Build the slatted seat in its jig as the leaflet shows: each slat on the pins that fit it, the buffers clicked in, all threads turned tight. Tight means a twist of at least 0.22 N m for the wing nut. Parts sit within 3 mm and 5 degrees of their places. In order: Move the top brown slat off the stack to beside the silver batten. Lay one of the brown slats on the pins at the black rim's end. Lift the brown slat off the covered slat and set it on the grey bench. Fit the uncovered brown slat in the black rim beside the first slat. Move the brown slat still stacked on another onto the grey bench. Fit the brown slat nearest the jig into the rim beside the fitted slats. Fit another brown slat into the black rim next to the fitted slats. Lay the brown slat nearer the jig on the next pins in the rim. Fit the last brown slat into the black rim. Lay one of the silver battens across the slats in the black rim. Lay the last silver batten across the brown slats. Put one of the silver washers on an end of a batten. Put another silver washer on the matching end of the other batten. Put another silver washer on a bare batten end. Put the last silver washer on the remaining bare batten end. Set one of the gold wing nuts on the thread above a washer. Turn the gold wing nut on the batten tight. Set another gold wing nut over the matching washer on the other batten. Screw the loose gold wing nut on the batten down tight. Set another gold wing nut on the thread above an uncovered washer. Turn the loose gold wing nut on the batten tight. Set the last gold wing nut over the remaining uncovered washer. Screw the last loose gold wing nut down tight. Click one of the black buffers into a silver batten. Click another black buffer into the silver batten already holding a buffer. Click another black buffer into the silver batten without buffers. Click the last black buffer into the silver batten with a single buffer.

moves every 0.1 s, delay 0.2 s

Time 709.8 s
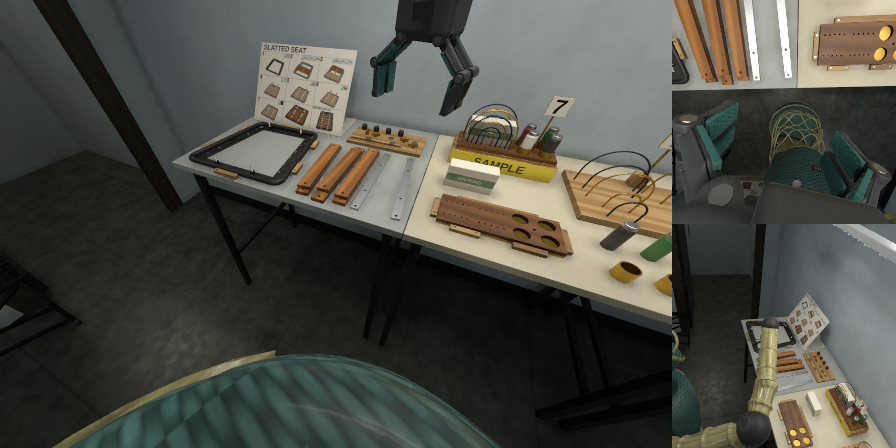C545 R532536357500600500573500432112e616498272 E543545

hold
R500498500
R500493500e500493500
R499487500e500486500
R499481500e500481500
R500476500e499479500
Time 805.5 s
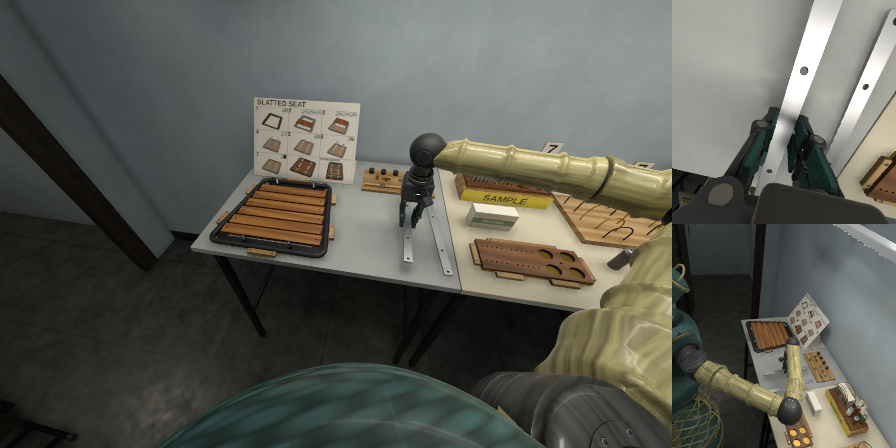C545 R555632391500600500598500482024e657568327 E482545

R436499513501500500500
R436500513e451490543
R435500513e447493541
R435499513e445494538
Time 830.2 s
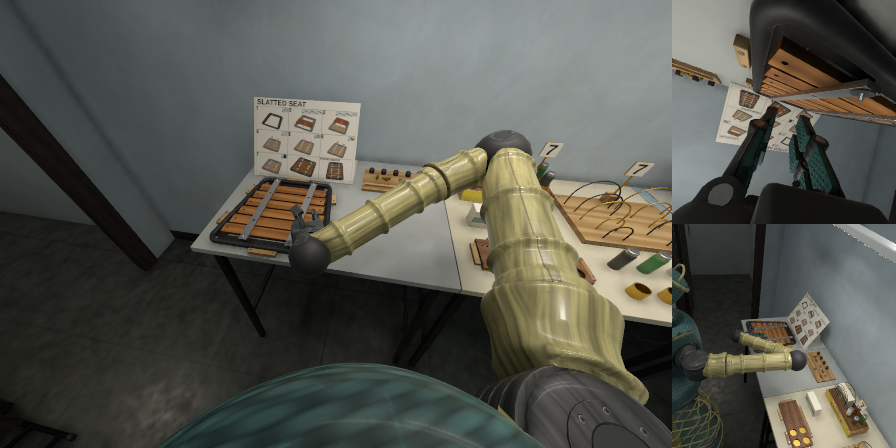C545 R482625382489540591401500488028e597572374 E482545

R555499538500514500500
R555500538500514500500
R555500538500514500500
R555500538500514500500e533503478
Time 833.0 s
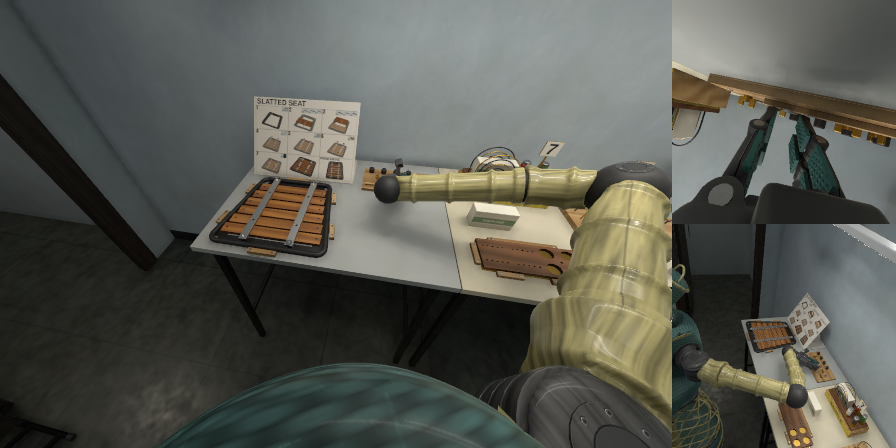C545 R568635443549541577416500554028e642574346 E482545

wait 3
R499496500
R499490500
R497480498
R491473495500499500500
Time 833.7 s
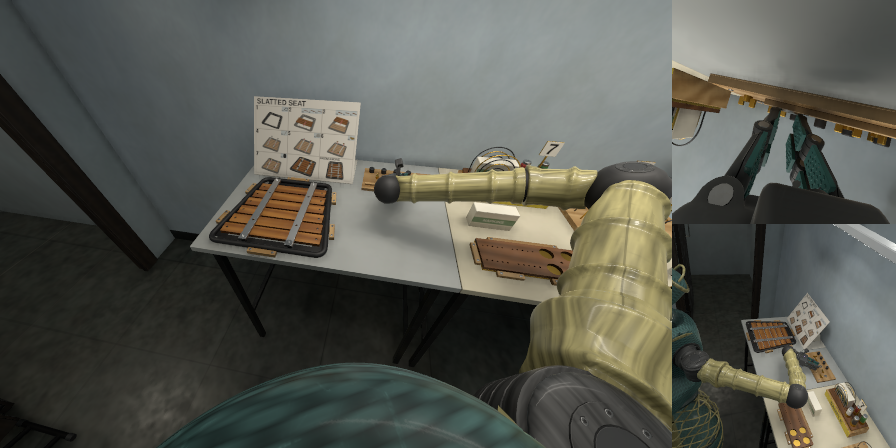C545 R568634443549541577416500554020e642574345 E482545

R472477487500496500500
R453488479500492500500
R444495475501490499500
R443498474501490499500e479502519
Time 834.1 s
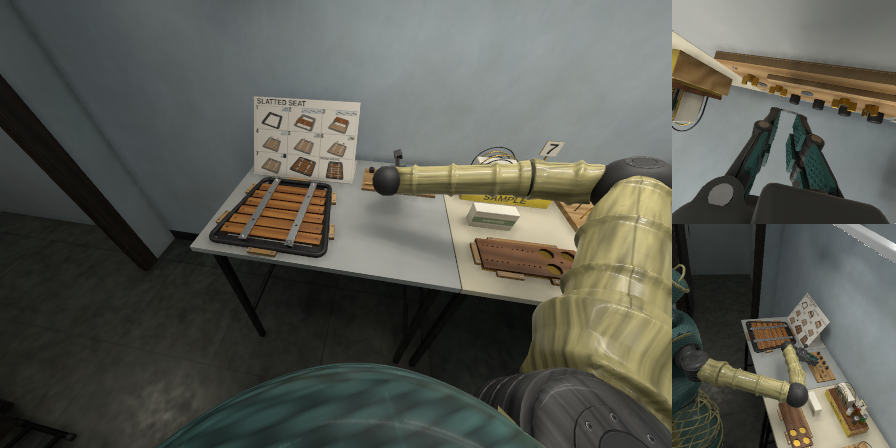C545 R562625440547541578414500551020e641571346 E482545

R443500473500490500500
R443501473499490500500
R441500474500490500500
R441499474500489500500
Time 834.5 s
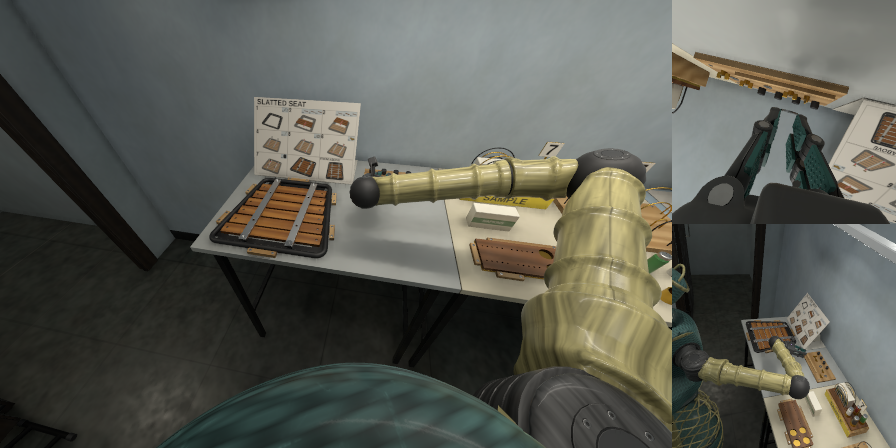C545 R538625428534540585407500538020e632571354 E482545

R442500474500489500500
R443500473500490500500
R443500473500490500500
R442500473500489500500e459502520
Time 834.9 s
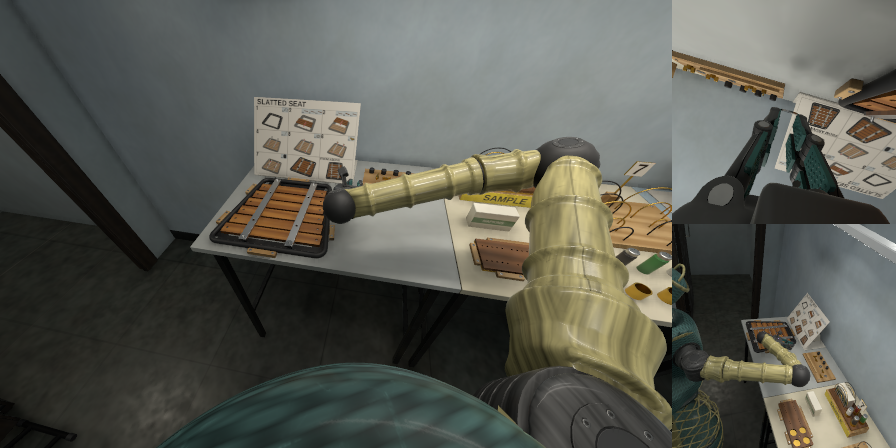C545 R512625417521540589403500522020e617570364 E482545

R443500473500489500500e458504518
R443500474500490501500
R442501474500490500500
R442497474500489500500
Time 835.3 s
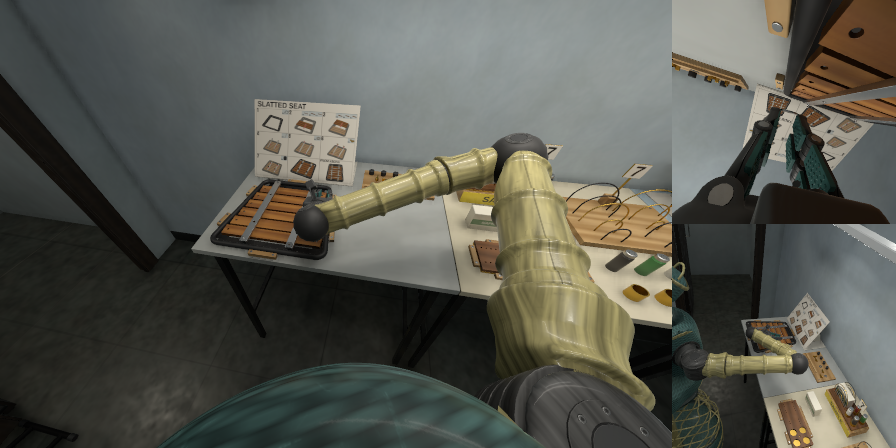C545 R487626405506540591400500507020e598572373 E482545

R443500472500489500500
R443500473500489500500
R443501473499489500500
R444502473499490501500
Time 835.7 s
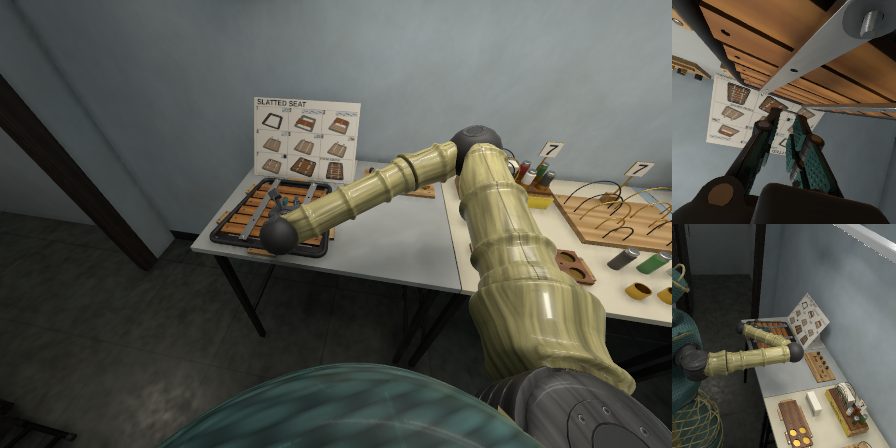C545 R462625393492540591400500492020e577571379 E482545

R449506476500492501500
R457510480500494500500
R468511485
R478510489
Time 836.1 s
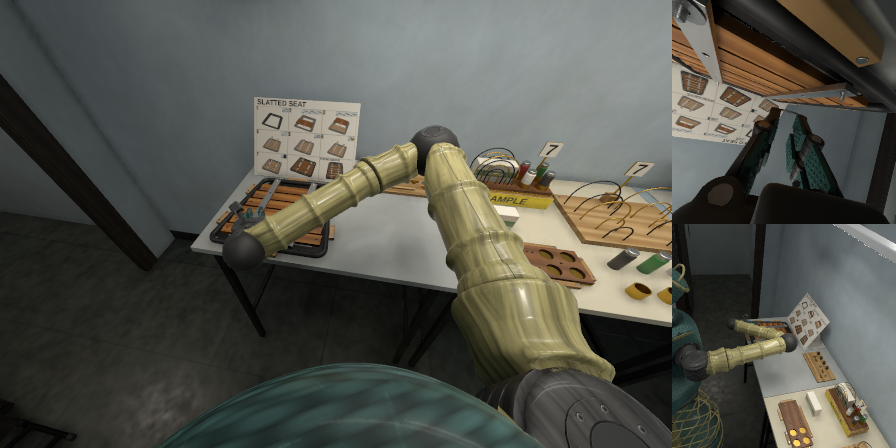C545 R438626382480541589402500478020e555573382 E482545

R489507494
hold
hold
R500499500500499500500
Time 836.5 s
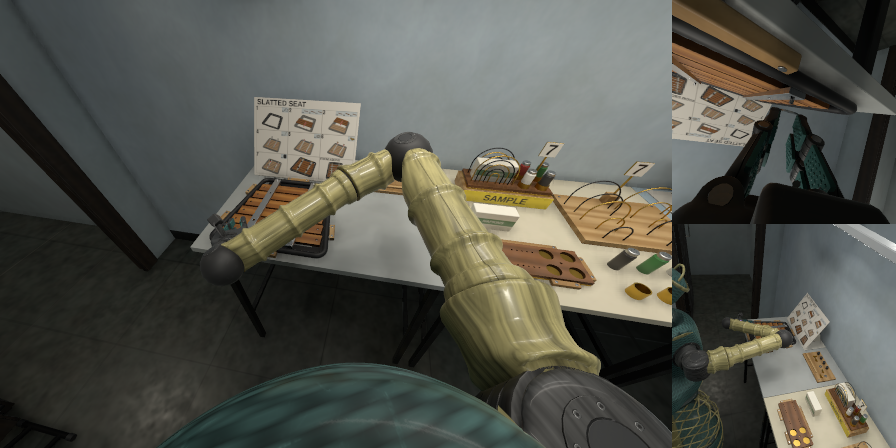C545 R428630377478541589403500475020e543576381 E482545

hold
hold
R501504500
R501507500
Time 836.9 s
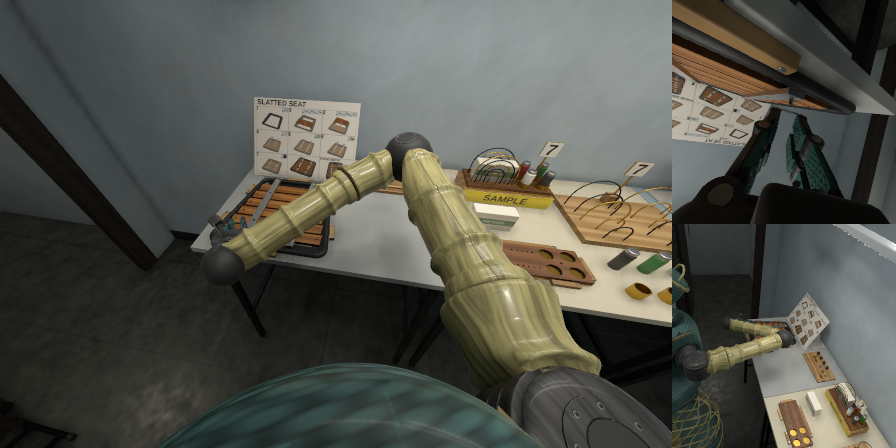C545 R428630377477541588403500475020e544576381 E482545

R500508500
R500506500
R500505499
R500503499
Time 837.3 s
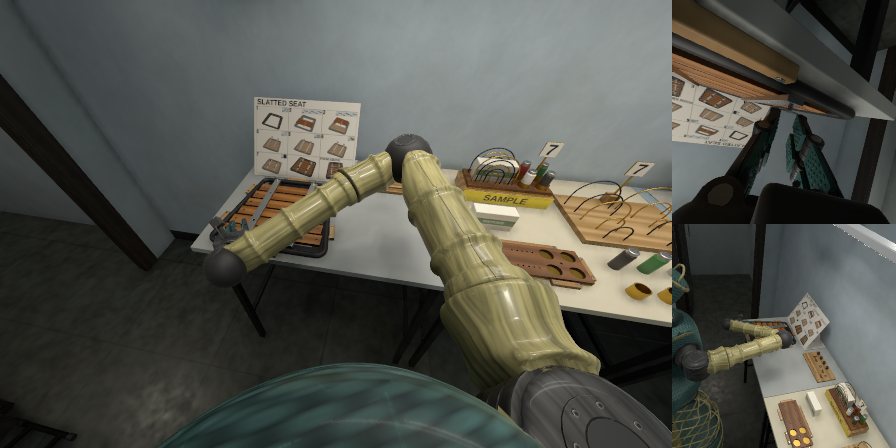C545 R428633377477541588403500475020e544577381 E482545

R500502500
hold
hold
hold
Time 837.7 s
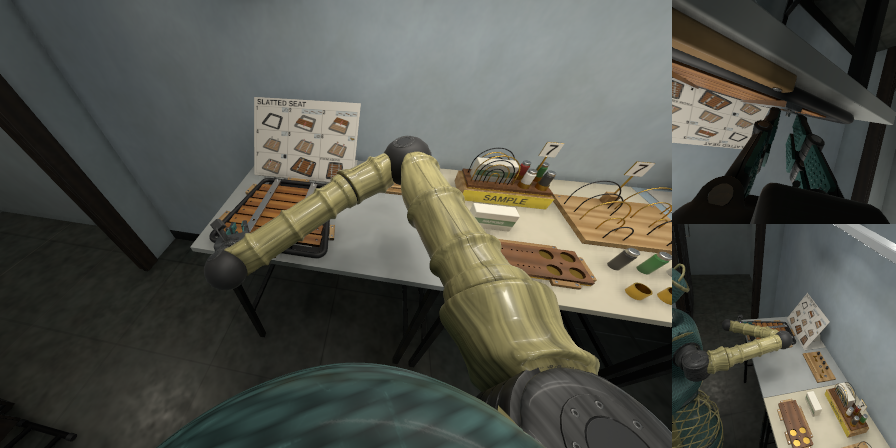C545 R428634377477541588403500475020e543578381 E482545

R499500500500500500508
hold
hold
R500499499
R500497499
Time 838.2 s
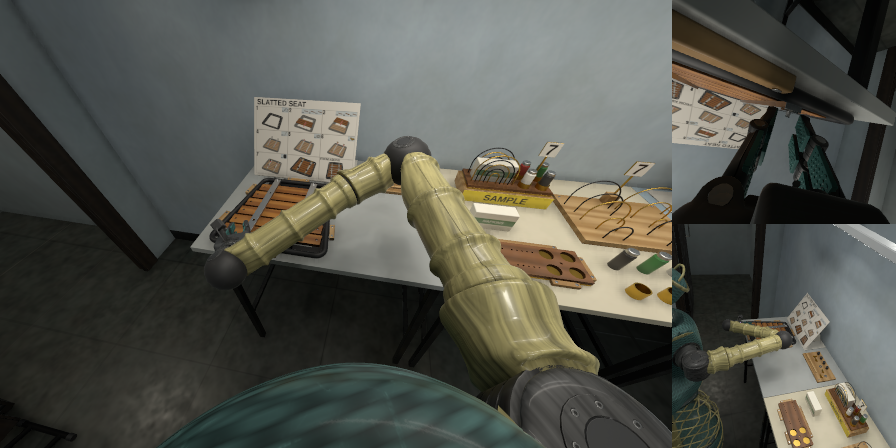C545 R428635377477541588403500475028e543578381 E482545

R500493500
R504486502500501500500
R511478506
R524478514501503500500
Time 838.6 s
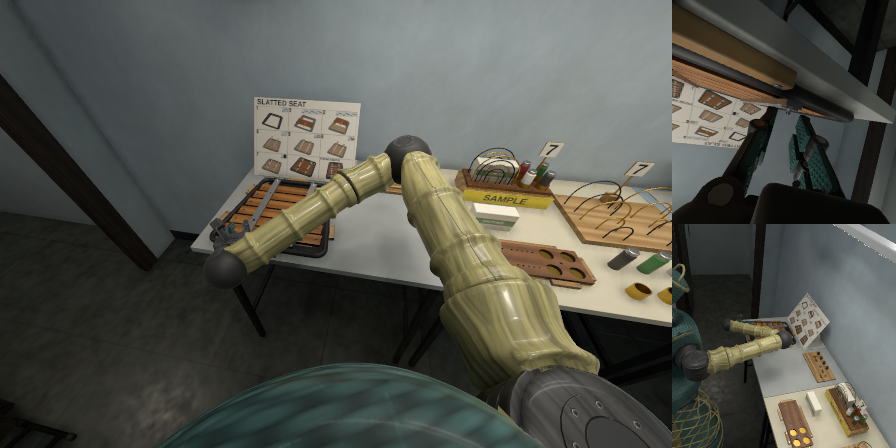C545 R428633377477541588403500475028e544578381 E482545

R540488523501507500500
R551497530500510500500
R555499532500511500500
R555499532500510500500
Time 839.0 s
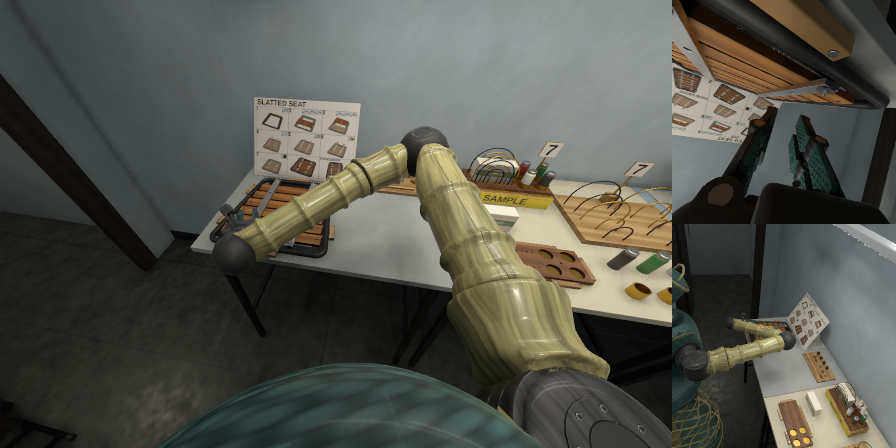C545 R438626383482540590402500480028e554573382 E482545

R555500531500510500500
R555500531500511500503
R555500532500511500500
R555500532500510500500
